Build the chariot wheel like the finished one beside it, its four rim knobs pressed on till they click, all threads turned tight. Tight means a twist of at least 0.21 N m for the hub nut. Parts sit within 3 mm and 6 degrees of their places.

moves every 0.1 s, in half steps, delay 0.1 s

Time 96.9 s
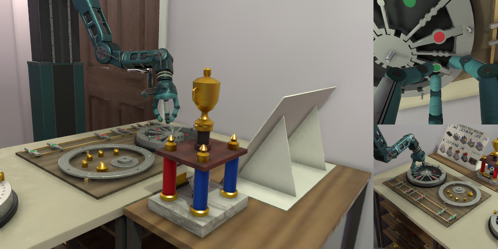C514 R484566540513598515500485599024t500488653i528516653m487508652e416505575

R445502472527588487500
R445500472527590487500
R443500471524590488500
R443502471523590489500
R443502471521592490500
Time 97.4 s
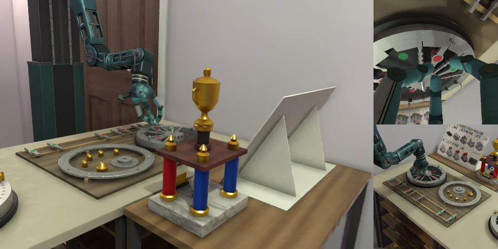C514 R470566533540590516566459563024t500488653i529517653m487508652e405508574

R441500470520592492500
R439500469519592494500
R438500467518592496500
R438500467518592496500
R438502467516592495500
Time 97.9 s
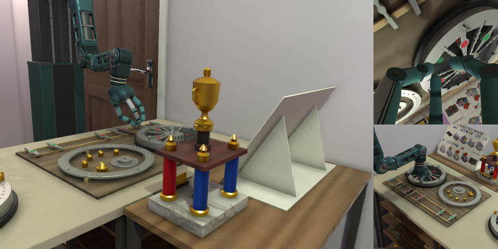C514 R456566525551586495585448496024t500488653i529517653m487508652e396511576

R437502466515592496500
R437500466514594498500
R435498465514594498500
R435500465515594496500
R436500463515594496500
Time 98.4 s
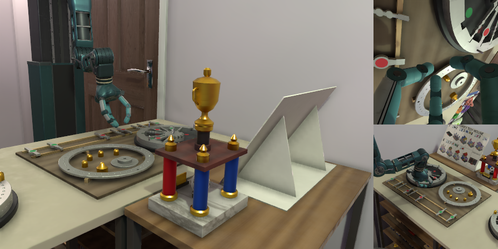C514 R437566515536587466543452423024t500488653i529517653m487508652e390512577

R437500464515594496500
R437500464515594496500
R437500464516592495500
R440498463517592493500
R442498464518592491500
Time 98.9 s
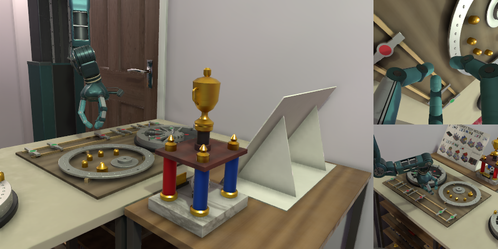C514 R420566505506592461467465412024t500488653i529517653m487508652e389511575

R442500464519592489500
R442500464518592487500
R443502467519592485500
R446504469520590483500
R451512473520582483500
